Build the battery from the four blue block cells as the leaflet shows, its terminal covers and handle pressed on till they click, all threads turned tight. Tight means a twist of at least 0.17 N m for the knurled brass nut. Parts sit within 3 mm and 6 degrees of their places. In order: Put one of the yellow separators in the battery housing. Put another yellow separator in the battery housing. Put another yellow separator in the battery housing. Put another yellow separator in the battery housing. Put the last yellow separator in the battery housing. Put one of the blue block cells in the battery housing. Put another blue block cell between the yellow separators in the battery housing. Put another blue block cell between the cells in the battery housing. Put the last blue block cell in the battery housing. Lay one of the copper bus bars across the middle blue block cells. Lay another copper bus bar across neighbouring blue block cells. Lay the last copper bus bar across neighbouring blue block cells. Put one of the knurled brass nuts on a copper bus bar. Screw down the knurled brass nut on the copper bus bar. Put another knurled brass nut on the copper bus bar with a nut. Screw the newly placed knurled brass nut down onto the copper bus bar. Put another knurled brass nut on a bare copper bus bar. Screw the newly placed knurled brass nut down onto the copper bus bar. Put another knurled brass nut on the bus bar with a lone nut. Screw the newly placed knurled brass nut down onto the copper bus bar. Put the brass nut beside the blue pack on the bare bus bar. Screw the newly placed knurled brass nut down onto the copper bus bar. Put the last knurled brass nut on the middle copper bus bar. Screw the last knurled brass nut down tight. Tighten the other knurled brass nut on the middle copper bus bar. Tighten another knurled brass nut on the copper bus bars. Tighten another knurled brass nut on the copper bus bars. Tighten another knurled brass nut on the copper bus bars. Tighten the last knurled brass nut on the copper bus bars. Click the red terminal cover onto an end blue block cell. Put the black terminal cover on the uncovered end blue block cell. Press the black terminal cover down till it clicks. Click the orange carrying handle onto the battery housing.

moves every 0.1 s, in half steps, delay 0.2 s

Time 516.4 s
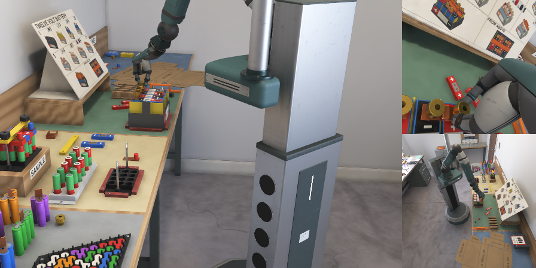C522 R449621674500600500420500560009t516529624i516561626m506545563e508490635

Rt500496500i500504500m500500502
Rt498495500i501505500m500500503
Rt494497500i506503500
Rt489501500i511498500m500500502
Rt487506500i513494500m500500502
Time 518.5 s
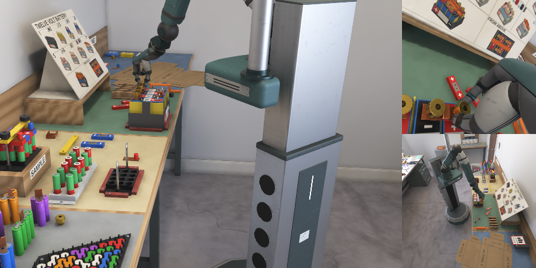C522 R449621674501600500420500560008t516530624i516560625m506545569e508490635

Rt496496500i503503500
Rt489500500i509500500
Rt485504500i513496500
Rt487507500i512494500
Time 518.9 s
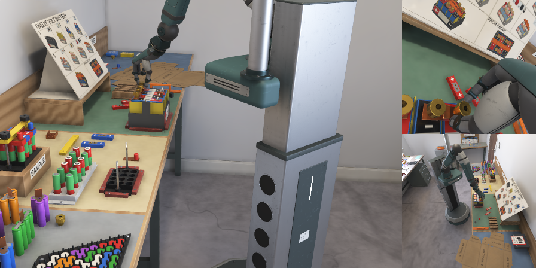C522 R449621674501600500420500560015t517525624i516565626m506545569e508490635

Rt495508500i505492500
Rt503510499i497490498
Rt508512499i493488497
Rt510507499
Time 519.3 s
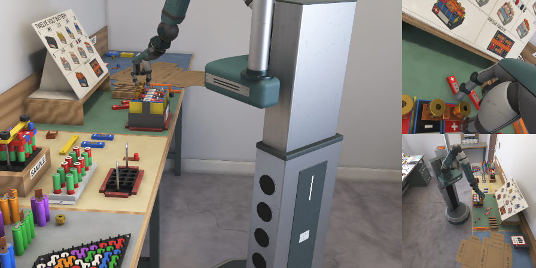C522 R449621674501600500420500560006t501531624i530559626m506545569e508490635

hold
Rt510506499i496493497
Rt510507498i495492496
Rt510507498i494492496
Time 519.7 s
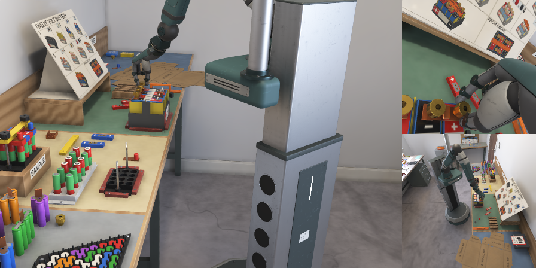C522 R449621674500600500420500560001t505534624i527556626m506545569e508490635

Rt511508497i494492496
Rt511509497i495491496
Rt510510496i496490496
hold
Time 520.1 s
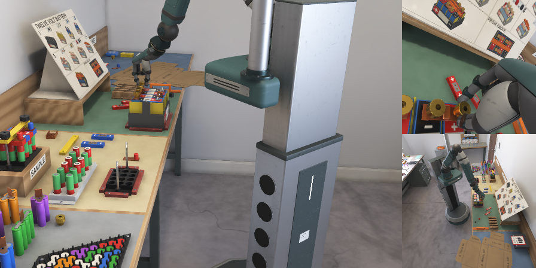C522 R449621674501600500420500560005t509531624i522559626m506545569e508490635

Rt504499500i497501500
Rt503497500i498503500
Rt502495500i498505500
Rt499496500i501504500
